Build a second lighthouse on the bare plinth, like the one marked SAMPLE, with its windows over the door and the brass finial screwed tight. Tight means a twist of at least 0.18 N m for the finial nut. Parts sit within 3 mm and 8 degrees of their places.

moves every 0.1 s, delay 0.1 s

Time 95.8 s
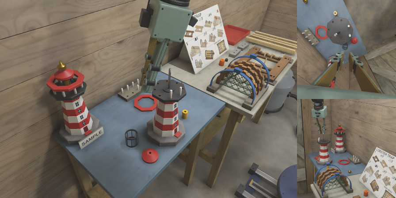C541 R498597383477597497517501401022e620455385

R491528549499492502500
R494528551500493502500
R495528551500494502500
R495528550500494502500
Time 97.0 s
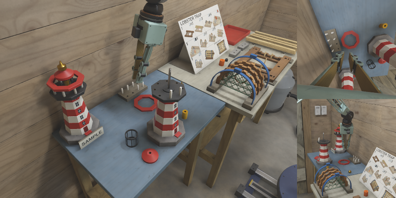C541 R490631443478597487546499411022e605486425

R496525538501495501500
R497525530501497501500
R498522522501498501500
R499519511
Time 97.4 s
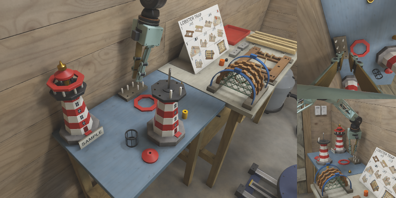C541 R489641459479597486553499415022e602499436

R500513504
R500506501
R500501500501500501500
hold
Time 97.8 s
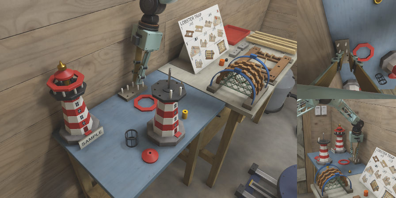C541 R488647462479597486554499416022e601504438

R500500500
R500504500
R500511500
R500517500
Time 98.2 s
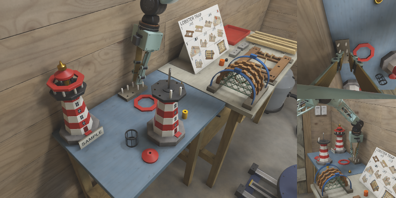C541 R488647462478597486554500416022e601503438

R500519500
R500514500
hold
hold
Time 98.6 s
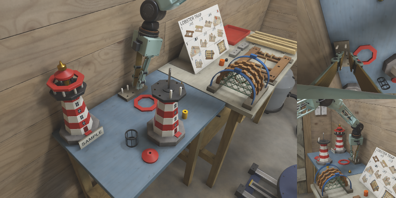C541 R488654462479597486554500416022e599508439

hold
R500501500
hold
R500500500500500500478
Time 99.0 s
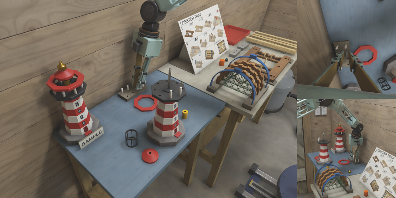C541 R488654462478597486554500416022e599508439

hold
hold
hold
hold
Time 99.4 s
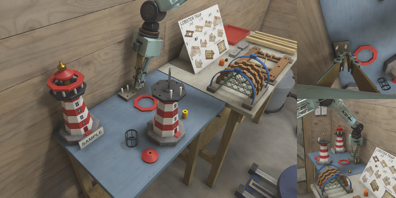C541 R488654462478597486554500416007e599508439

hold
R500499500
R500492500
R500482500
R501467500
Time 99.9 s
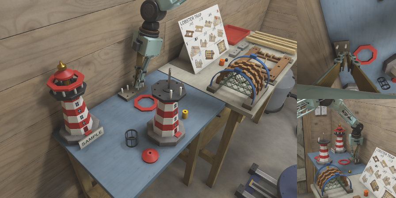C541 R488653462478597486554500416006e599507439

R503456498
R512451491500497499500
R521453483500494499500
R528458477500492499500
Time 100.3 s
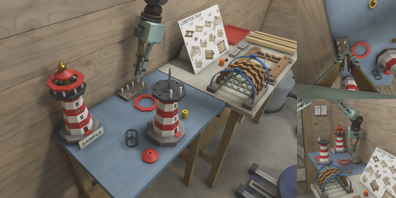C541 R491635459477596486556501417006e604495437

R532461473499491498500
R533462471499490497500
R533464471499490497500
R532465469499490497500
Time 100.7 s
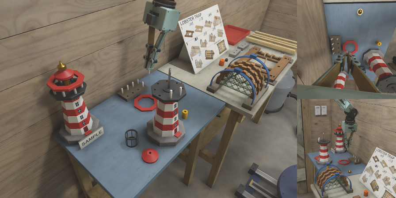C541 R504619449478596485565503424006e614474430

R532467467498490497500
R530469463499490497500
R528471460499490497500
R525474455499490497500
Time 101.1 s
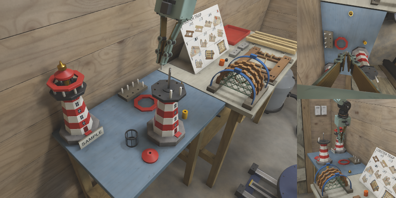C541 R516605435480596482574503433006e624458423

R523478453499490498500
R520483449499490498500
R517487448499490498500
R514491450498491498500
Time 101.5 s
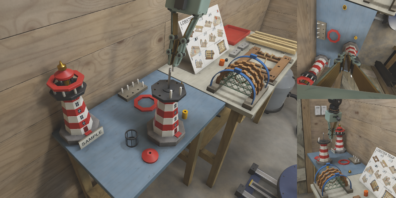C541 R525597416484597480582502443006e631446412

R512494455498492498500
R509499464498494499500
R507504472499495499500
R504508484
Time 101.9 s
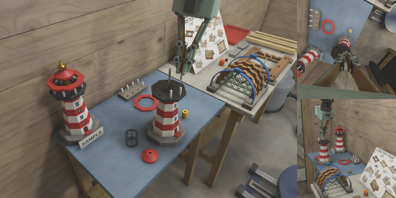C541 R529595399487597478588501452006e634442403

R502509493
R500507499
R500503500499499500500
hold
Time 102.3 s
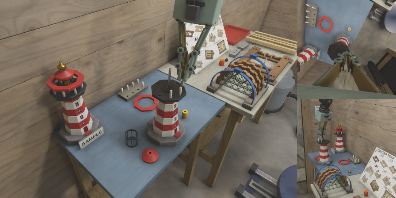C541 R530598396488597477589500453006e633443401

hold
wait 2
R500502500
R500505500
R500507500
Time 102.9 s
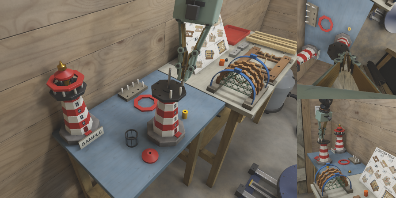C541 R530598396488597477589500454006e632443402

R500506500
R500505500
R500505500
R500506500
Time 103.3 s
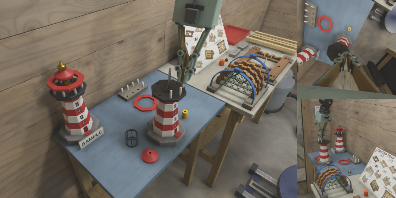C541 R530600396488597477589500454006e631445402

R500506500
R500504500
R500502500
R500501500
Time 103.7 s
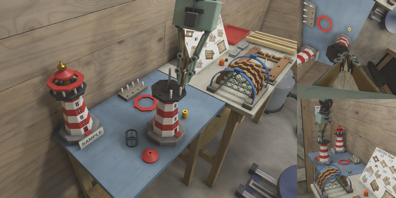C541 R530602396488597477589500454006e630445402

hold
hold
hold
hold
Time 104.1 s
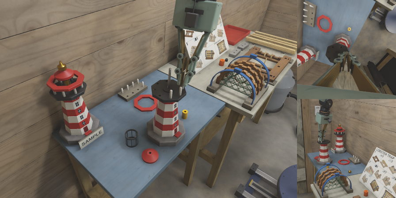C541 R530603396488597477589500454006e630446402

R500500500500500500515
hold
hold
hold
hold
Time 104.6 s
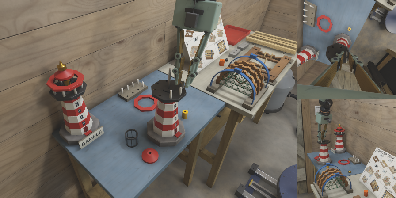C541 R530603396488597477589500454022e630446402

hold
R500496500
R500488500
R501484510501497499500
R502487527504491498500
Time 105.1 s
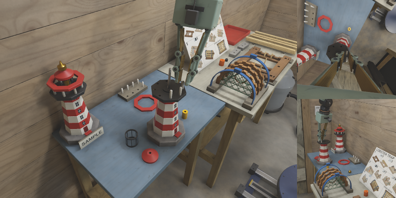C541 R530600396488597477589500454022e631445402

R501499543507486497500
R499512549508483497500
R494523550509482497500
R487529549510482497500
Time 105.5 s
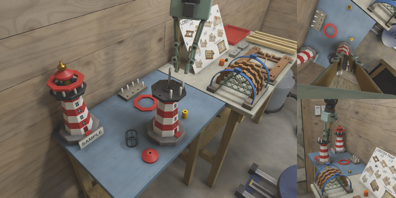C541 R531600413495599484596501473022e630447407

R481530546510482498500
R476531543511482500500
R473532541511482501500
R471532539511482502500
